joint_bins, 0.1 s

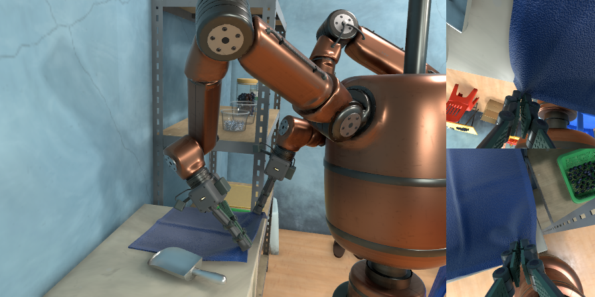R joints 146 -7 -109 116 74 -31 -57, 283 278 855, 25 21 -95, 65 -76 0, 4. L joints 22 123 -60 135 131 -62 42, 134 447 856, -47 -41 -78, 66 -75 0, 4. Torso joints 352. Camera -505 946 1296, 81 -54 -24, -55 -84 4

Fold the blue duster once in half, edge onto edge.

133 134 134 129 143 126 116 11 132 137 130 129 136 122 124 9 128
